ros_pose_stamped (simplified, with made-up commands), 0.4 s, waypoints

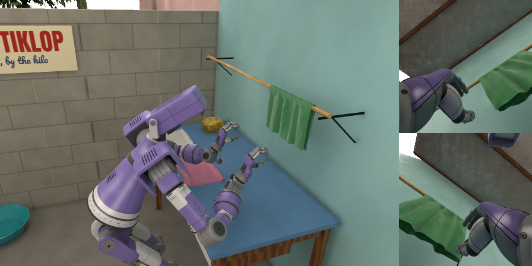R 579 -148 1128, 97 -1 26, -26 0 97, 43, tips 15 17 124, 21 76 126, 4 76 125, -13 76 121. L 579 142 1129, 97 -1 26, 26 0 -97, 43, tips 15 -18 124, 21 -76 125, 4 -76 125, -13 -77 122. Base. Camera -142 -1213 1804, 31 85 -42, 94 -33 3
right_pose: {position: {x: 0.5789, y: -0.1478, z: 1.1277}, orientation: {x: 0.432, y: 0.429, z: 0.559, w: 0.563}}
right_gripper: {position: 0.0432}
right_thumb: {thumb_x: 0.0148, thumb_y: 0.0175, thumb_z: 0.1242}
right_index: {index_x: 0.0213, index_y: 0.0757, index_z: 0.1257}
right_middle: {middle_x: 0.0037, middle_y: 0.0758, middle_z: 0.1253}
right_ring: {ring_x: -0.0127, ring_y: 0.0763, ring_z: 0.1214}
left_pose: {position: {x: 0.5790, y: 0.1422, z: 1.1287}, orientation: {x: -0.430, y: 0.433, z: -0.563, w: 0.558}}
left_gripper: {position: 0.0435}
left_thumb: {thumb_x: 0.0148, thumb_y: -0.0175, thumb_z: 0.1242}
left_index: {index_x: 0.0214, index_y: -0.0756, index_z: 0.1251}
left_middle: {middle_x: 0.0039, middle_y: -0.0764, middle_z: 0.1253}
left_ring: {ring_x: -0.0127, ring_y: -0.0769, ring_z: 0.1215}
base: {forward: 0.0000, left: 0.0000, turn_left: 0.000}

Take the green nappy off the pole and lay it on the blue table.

right_pose: {position: {x: 0.5783, y: -0.1470, z: 1.1281}, orientation: {x: 0.431, y: 0.429, z: 0.559, w: 0.563}}
right_gripper: {position: 0.0434}
right_thumb: {thumb_x: 0.0149, thumb_y: 0.0173, thumb_z: 0.1242}
right_ring: {ring_x: -0.0127, ring_y: 0.0763, ring_z: 0.1213}
left_pose: {position: {x: 0.5785, y: 0.1429, z: 1.1291}, orientation: {x: -0.429, y: 0.432, z: -0.563, w: 0.558}}
left_gripper: {position: 0.0432}
left_thumb: {thumb_x: 0.0150, thumb_y: -0.0173, thumb_z: 0.1242}
left_ring: {ring_x: -0.0127, ring_y: -0.0770, ring_z: 0.1215}
base: {forward: 0.0297, left: -0.0360, turn_left: -0.002}
